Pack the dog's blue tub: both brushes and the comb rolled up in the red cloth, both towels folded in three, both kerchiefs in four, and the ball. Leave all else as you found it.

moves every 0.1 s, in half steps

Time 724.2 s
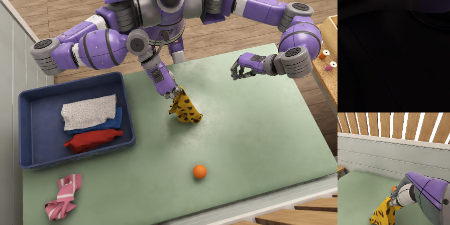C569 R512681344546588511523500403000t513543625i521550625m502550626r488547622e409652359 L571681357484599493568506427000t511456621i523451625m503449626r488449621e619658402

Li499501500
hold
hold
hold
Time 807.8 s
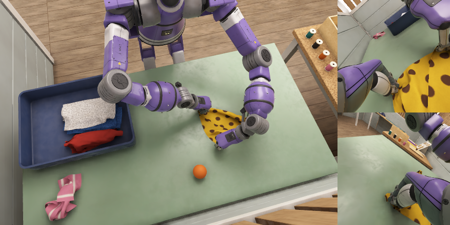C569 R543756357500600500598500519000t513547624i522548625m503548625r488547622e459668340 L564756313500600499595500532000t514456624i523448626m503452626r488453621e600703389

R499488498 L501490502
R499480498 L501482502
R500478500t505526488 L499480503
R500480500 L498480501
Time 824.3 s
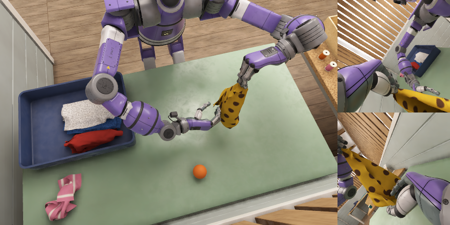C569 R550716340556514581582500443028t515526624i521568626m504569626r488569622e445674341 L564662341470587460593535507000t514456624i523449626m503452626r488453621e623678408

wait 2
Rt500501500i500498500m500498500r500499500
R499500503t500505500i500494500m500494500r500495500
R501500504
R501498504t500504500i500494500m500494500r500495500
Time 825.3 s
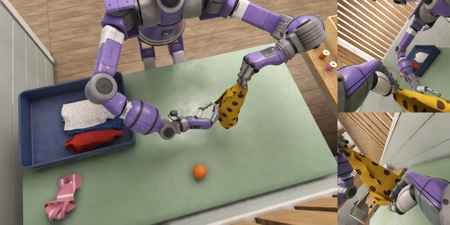C569 R550716341556514581582500443009t516533624i521557626m504557626r488560622e445674341 L564662341470587460593535506000t514456624i523449626m503452626r488453621e623678408

R501500504t499504500i500493499m500494499r500495500
R499500503t499504500i500493499m500494499r500495500
R499500503t500505500i500494499m500494500r500495500
Rt500505500r500495500
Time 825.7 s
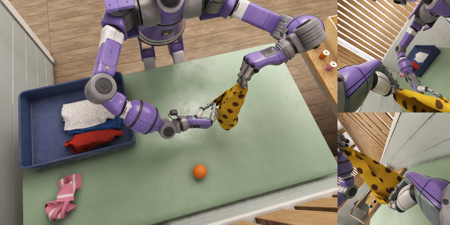C569 R550716342556514581582500443000t515538625i521549625m504549625r488553622e444674341 L564662341470587460593535506000t514456624i523449626m503452626r488453621e623678408

Rt500506500r500495500
Rt500508499r500496500
Rt500508499
Rt501508497i499497499m500497498
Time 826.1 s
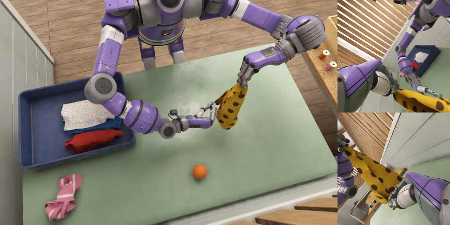C569 R550716342556514581582500443000t514540626i521549625m504549627r488547622e444674341 L564662341470587460593535506000t514456624i523449626m503452626r488453621e623678408

Rt502516494i499492497m501494497
Rt503523490i498487494m501492495
Rt503524489i498486494m501492495
Rt504523490
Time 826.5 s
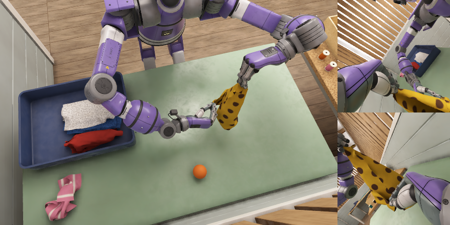C569 R550716342556514581582500443000t513543624i517551626m503547625r488547622e444674341 L564662341470587460593535507000t514456624i523449626m503452626r488453621e623678408

hold
hold
hold
hold
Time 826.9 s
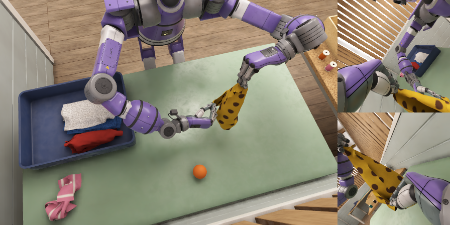C569 R550716342556514581582500443000t513543624i517551626m503547625r488547622e444674341 L564662341470587460593535506000t514456624i523449626m503452626r488453621e623678408

hold
hold
hold
hold
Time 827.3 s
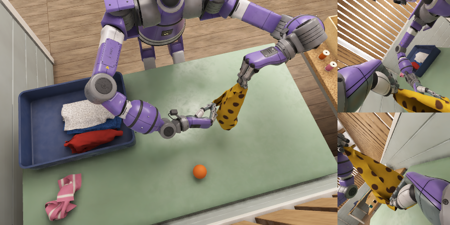C569 R550716342556514581582500443000t513543624i517551626m503547625r488547622e444674341 L564662341470587460593535506000t514456624i523449626m503452626r488453621e623678408

hold
hold
hold
hold
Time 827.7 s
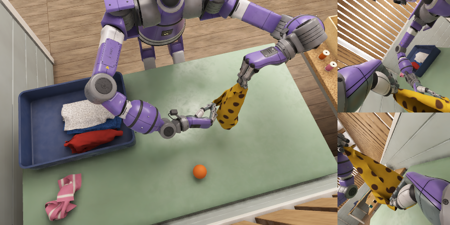C569 R550716342556514581582500443000t513543624i517551626m503547625r488547622e444674341 L564662341470587460593535507000t514456624i523449626m503452626r488453621e623678408

hold
hold
hold
hold
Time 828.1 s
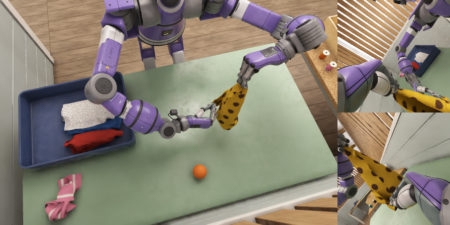C569 R550716342556514581582500443000t513543624i517551626m503547625r488547622e444674341 L564662341470587460593535506000t514456624i523449626m503452626r488453621e623678408

hold
hold
hold
R489500505498498501500
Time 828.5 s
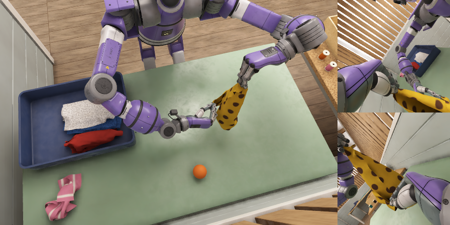C569 R550716342556515581582500443000t513543624i517551626m503547625r488547622e444674341 L564662341470587460593535507000t514456624i523449626m503452626r488453621e623678408

R478500510495496503500
R475498512493494504500
R473500511492494506500
R475500510491492504500
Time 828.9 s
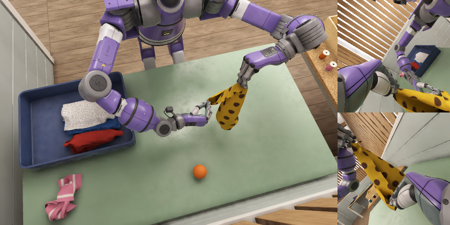C569 R544716345553521583584500446000t513543624i517551626m503547625r488547622e441671342 L564662341470587460593536506000t514456624i523449626m503452626r488453621e623678408

R476498511491492504500
R475496512490492507500
R473496511488492508500
R475494510487490506500
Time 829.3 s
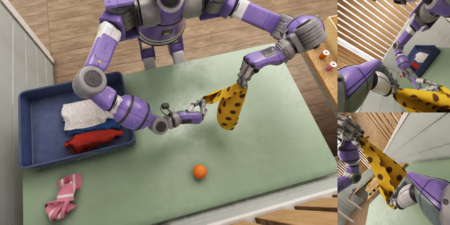C569 R539716347547529583587500451000t513543624i517551626m503547625r488547622e438665343 L564662341470587460593536506000t514456624i523449626m503452626r488453621e623678408

R475492510487490506500
R476490511486488507500
R476488511484488508500
R478488510484488508500e490474507
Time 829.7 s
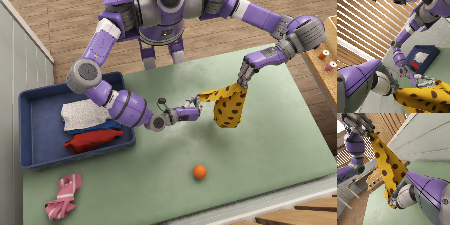C569 R533714350537542583591500459000t513543624i517551626m503547625r488547622e436658344 L564662341470587460593536506000t514456624i523449626m503452626r488453621e623678408

R480488509486488507500
R488494503491494504500
Rt505521491
R500500500
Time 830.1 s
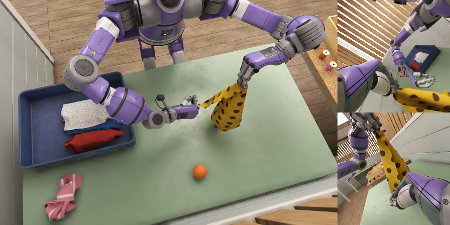C569 R530713351533547582593500462000t513543624i517551626m503546625r488547622e434655345 L564662341470587460593535507000t514456624i523449626m503452626r488453621e623678407

hold
Rt502500500i504499500m501504500r500504500
hold
Rt502502499i503498499m501502500
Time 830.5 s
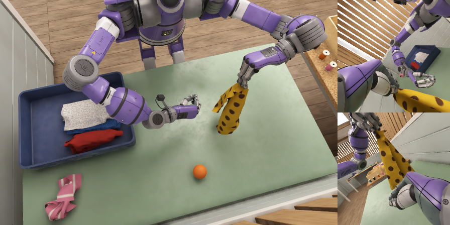C569 R530713351533547582593500462000t514542624i521552626m504550625r488550622e434655345 L564662341470587460593535506000t514456624i523449626m503452626r488453621e623678407

Rt502508497i500494497m500499499
Rt501505499i500496499m500499500
hold
Rt501504499
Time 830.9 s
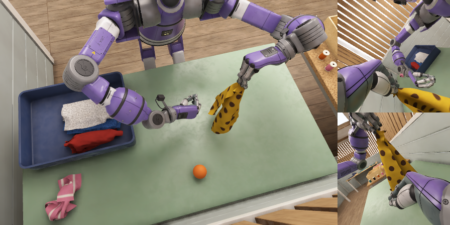C569 R530713351533547582593500462000t514543625i522552626m504550625r488551622e434655345 L564662341470587460593535506000t514456624i523449626m503452626r488453621e623678407

Rt501502500i499497499m500500499
Rt500501499i499498499m500500499
hold
hold
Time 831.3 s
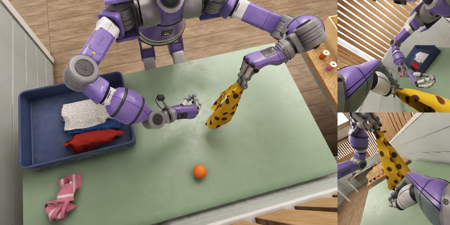C569 R530713351533547582593500462000t514541625i521549625m504550624r488551622e434655345 L564662341470587460593535506000t514456624i523449626m503452626r488453621e623678407

Rt501505498
hold
hold
Rm500499500
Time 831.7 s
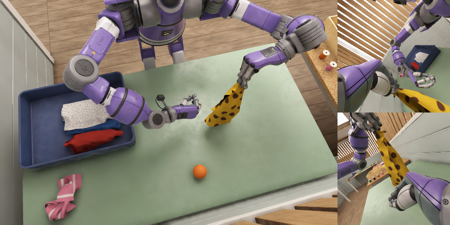C569 R530713351533547582593500462000t513541624i521549625m504550624r488551622e434655345 L564662341470587460593535506000t514456624i523449626m503452626r488453621e623678407

hold
hold
Ri501501500
Rt501504499
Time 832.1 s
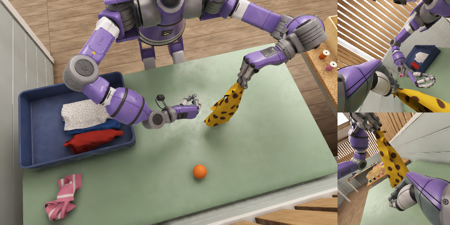C569 R530713351533547582593500462000t513541624i521549625m504550625r488551622e434655345 L564662341470587460593535507000t514456624i523449626m503452626r488453621e623678407

hold
Rt501503499i500502500
hold
hold
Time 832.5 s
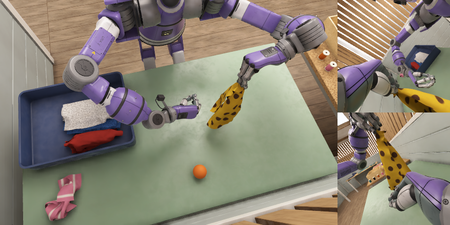C569 R530713351533547582593500462000t513540624i521549625m504550625r488551622e434655345 L564662341470587460593535506000t514456624i523449626m503452626r488453621e623678407

hold
R502510489503504498500
R503518476507508496500t501500499i501506501m500504501r500504500
R503522472508510497500t500490500i502515503m500511501r499512500
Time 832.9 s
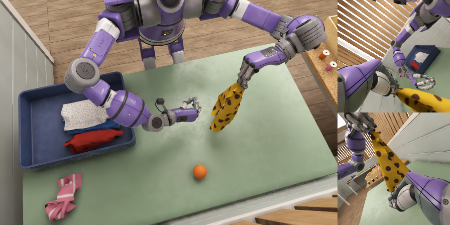C569 R531715347537544582591499459000t514540624i522550626m504552625r488553622e434658344 L564662341470587460593535507000t514456624i523449626m503452626r488453621e623678408

R504522471508510497500t500482500i502522501m500514500r500517500
R505522472507508496500t500482500i500520500m500517500r500511499
R504522473508510494500t501489500i499513498r500510500
R504522473508510494500t501496500i499505499
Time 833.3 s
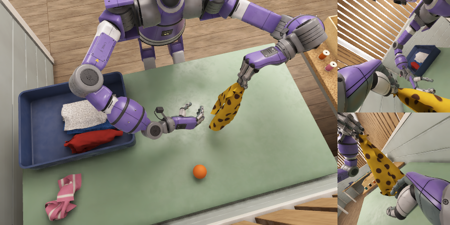C569 R532720341544538581588499453035t514521624i522572626m504570625r487570622e435664343 L564662341470587460593535507000t514456624i523449626m503452626r488453621e623678408

R503522472507510496500
R505522472508510497500
R505522472508510497500t500501500
R505522472507512496500t501501500i499499499
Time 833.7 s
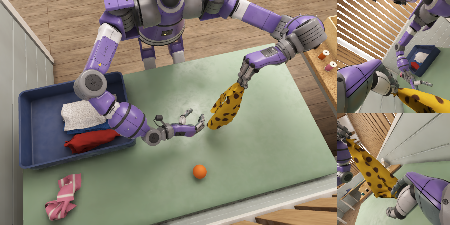C569 R533724335551532580584500446035t514521624i522572626m504571625r487572622e437671343 L564662341470587460593535507000t514456624i523449626m503452626r488453621e623678407

R504522473507512496500
R504522473507510496500
R505520475507508496500
R502514484505506497500
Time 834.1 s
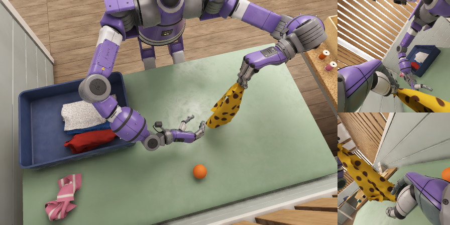C569 R534729329557526578581500441034t515522624i521571625m504571625r487572622e438677343 L564662341470587460593535507000t514456624i523449626m503452626r488453621e623678407

hold
R500500500
hold
hold
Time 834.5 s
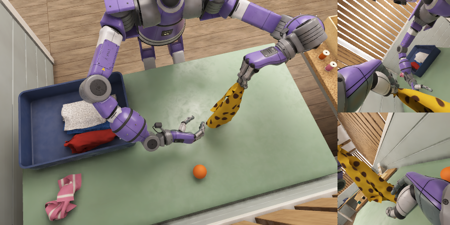C569 R534729329558526577580500440034t515522624i521571625m504571625r487572622e438678343 L564662341470587460593535506000t514456624i523449626m503452626r488453621e623678407

hold
hold
hold
hold
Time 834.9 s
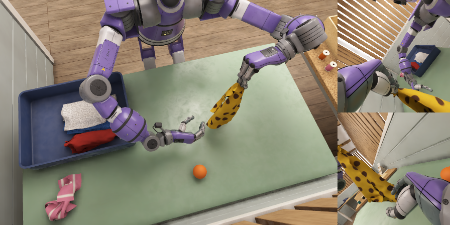C569 R534729329558526577580500440034t515522624i521571625m504571625r487572622e438678343 L564662341470587460593535506000t514456624i523449626m503452626r488453621e623678407

hold
hold
hold
hold
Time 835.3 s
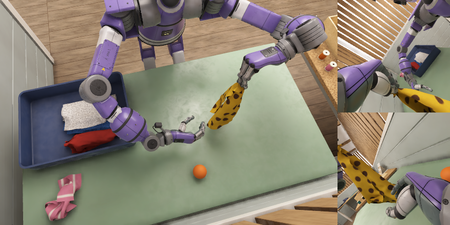C569 R534729329558526577580500440034t515522624i521571625m504571625r487572622e438678343 L564662341470587460593535507000t514456624i523449626m503452626r488453621e623678407

hold
hold
hold
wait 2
R501502504512508504500
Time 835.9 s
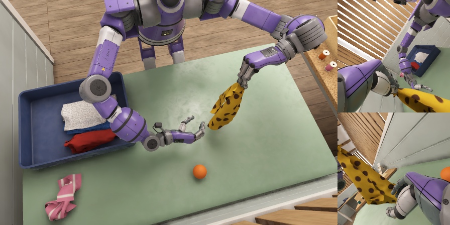C569 R534729329558526577580500440034t515522624i521571625m504571625r487572622e438678343 L564662341470587460593535506000t514456624i523449626m503452626r488453621e623678407

R501504509523516506500
R501504509526518506500
R501504509526518506500
R501506509526518506500
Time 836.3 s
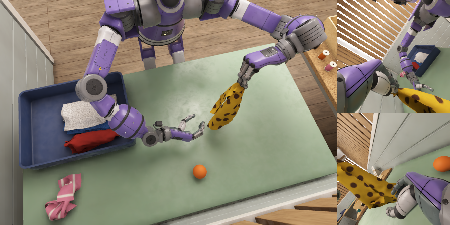C569 R535729331567514573572515432034t515522624i521571625m504571625r487572622e434679344 L564662341470587460593535506000t514456624i523449626m503452626r488453621e623678408

R501504509528518505500
R502504511528518505500
R501504512526518506500
R501504512526518506500
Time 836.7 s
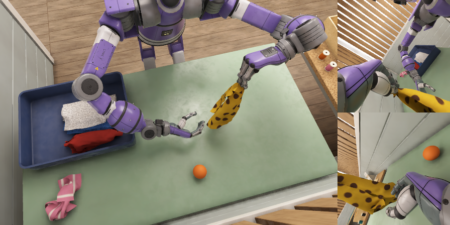C569 R536730333576503565561533428034t515522624i521571625m504571625r487572622e430680346 L564662341470587460593536506000t514456624i523449626m503452626r488453621e623678408

R500504510528518505500
R502504511528518505500
R502504511525518505500
R501504512526518506500
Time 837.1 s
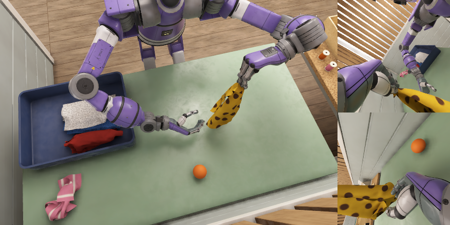C569 R536730335584494554549550429034t515522624i521571625m504571625r487572622e426682348 L564662341470587460593536506000t514456624i523449626m503452626r488453621e623678408

R501502512526518506500
R502504511526518506500
R502504511528518505500
R503502512527518504500
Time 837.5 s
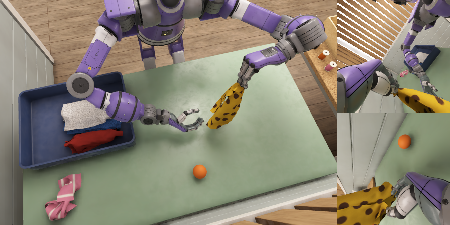C569 R537731337591488540537566435034t515522624i521571625m504571625r487572622e421686352 L564662341470587460593536506000t514456624i523449626m503452626r488453621e623678408

R503502512525518505500
R502502513526518506500
R502502513528518505500
R502504511528518505500
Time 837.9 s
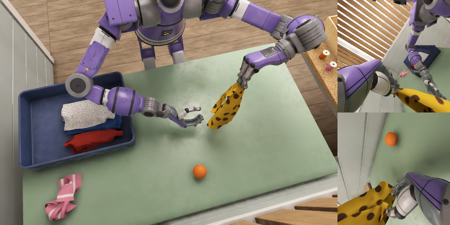C569 R538731339596486525526579445034t515522624i521571625m504571625r487572622e416699360 L564662341470587460593536506000t514456624i523449626m503452626r488453621e623678407

R501504509525518505500
R502500506514512503500
R501500502506504501500
hold
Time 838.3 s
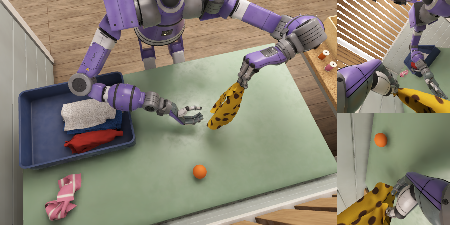C569 R538732340598486515519586453034t515522624i521571625m504571625r487572622e416707365 L564662341470587460593535506000t514456624i523449626m503452626r488453621e623678407

R500500500
hold
hold
R511498502e509518506
R524498503e521532510
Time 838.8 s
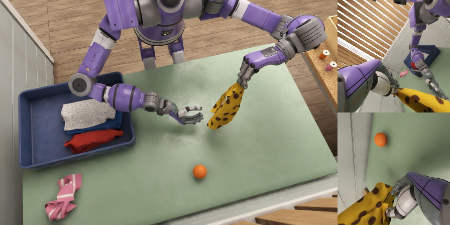C569 R539731340598486515519586453034t515522624i521571625m504571625r487572622e416708365 L564662341470587460593535506000t514456624i523449626m503452626r488453621e623678407

R531498506
R528498505
R528498505
R528496505e527532508
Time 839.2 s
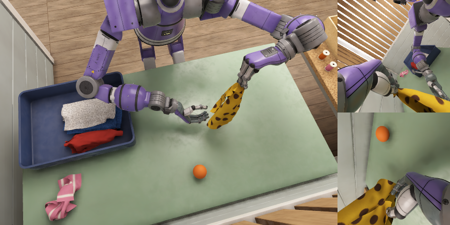C569 R545731341598486515519586453034t515522624i521571625m504571625r487572622e422713366 L564662341470587460593535507000t514456624i523449626m503452626r488453621e623678408

R529496507
R529498507
R528496505
R525498505
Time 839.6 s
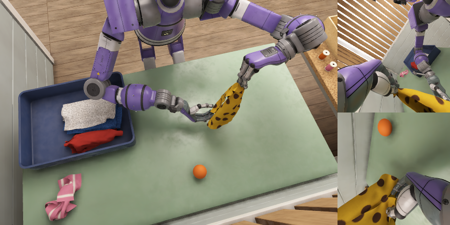C569 R551730342598486515519586453034t515522624i521571625m504571625r487572622e428719367 L564662341470587460593535507000t514456624i523449626m503452626r488453621e623678408

R517498503
hold
hold
hold
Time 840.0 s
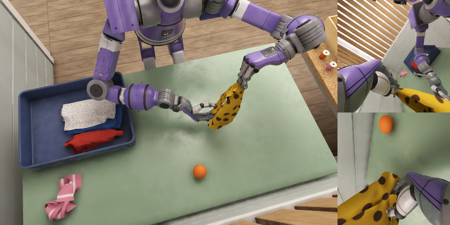C569 R554730343598486515519586453034t515522624i521571625m504571625r487572622e430720366 L564662341470587460593535506000t514456624i523449626m503452626r488453621e623678408

hold
hold
hold
hold
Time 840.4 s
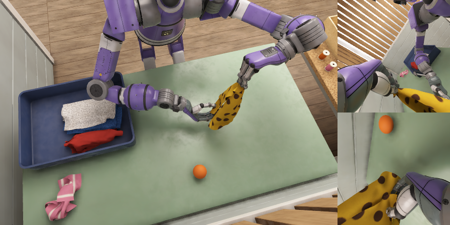C569 R554730343598486515519586453034t515522624i521571625m504571625r487572622e430720366 L564662341470587460593535506000t514456624i523449626m503452626r488453621e623678408

hold
hold
hold
hold
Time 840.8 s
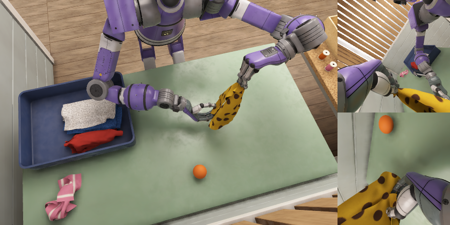C569 R554730343598486515519586453034t515522624i521571625m504571625r487572622e430720366 L564662341470587460593535506000t514456624i523449626m503452626r488453621e623678408

hold
hold
hold
hold
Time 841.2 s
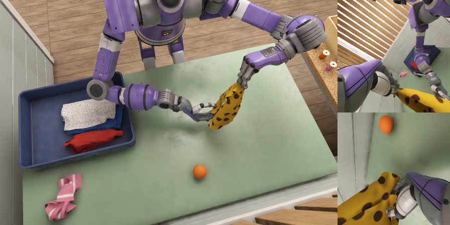C569 R554730343598486515519586453034t515522624i521571625m504571625r487572622e430720366 L564662341470587460593535506000t514456624i523449626m503452626r488453621e623678408

hold
hold
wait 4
Rt500504500i500496500m500495500r500495500
R502500499r500494500
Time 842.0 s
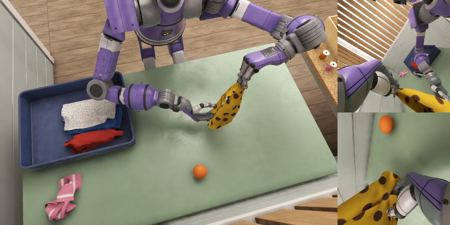C569 R554730343598486515519586453030t515524624i521569625m504568625r487569622e430720366 L564662341470587460593535507000t514456624i523449626m503452626r488453621e623678408

Rt500504500i500496500m500495500r500494500
R502500499t500504500i500496500m500495500r500494500e504508507
R502500499i500496500m500495500r500494500e505512511
R503500501t500504500i500496500m500495500r500494500e506510508
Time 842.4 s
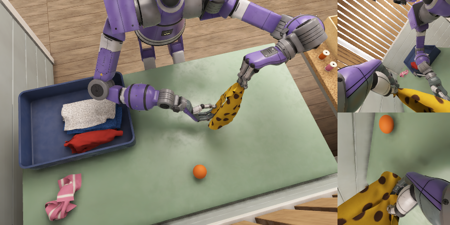C569 R554730342598486515519586453020t515528624i521564625m504562625r487561622e431721368 L564662341470587460593535506000t514456624i523449626m503452626r488453621e623678408

R503500501t500504500i500496500m500495500r500494500
Rt499504500i500496500m500495500r500494500
R502500499t499504500i500496500m500494500r500494500
Rt500504500i500496500m500494500r500494500
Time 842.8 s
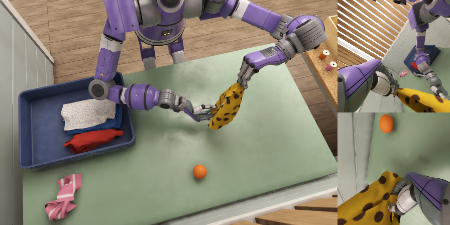C569 R554730342598486515519586453009t515533624i521559625m504555626r487554622e431722368 L564662341470587460593535507000t514456624i523449626m503452626r488453621e623678408

R502500499t500504500i500496500m500494500r500494499
R503498498t500504500i500495500m500494500r500494499
Rt500504500i500495500m500494499
R500500500t500505500i500495500
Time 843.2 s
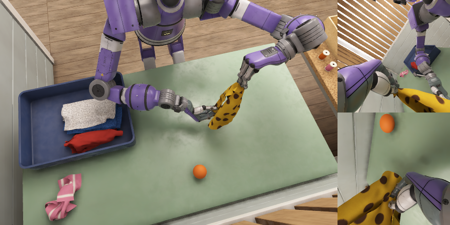C569 R555730342598486515519586453000t515538624i521554625m504548625r487547621e432722368 L564662341470587460593535507000t514456624i523449626m503452626r488453621e623678408

Rt500505500i500495500m500498500
Rt500505500i500495499
Rt500507499i500494498
Rt500507499
Rt501512496i499493498m501496498
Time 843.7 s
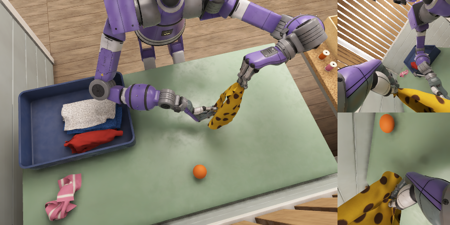C569 R555730342598486515519586453000t515539626i521551626m503548626r487547621e432722368 L564662341470587460593535506000t514456624i523449626m503452626r488453621e623678408

Rt502521491i498488495m501493496
Rt503528487i498483493m501491495
hold
hold
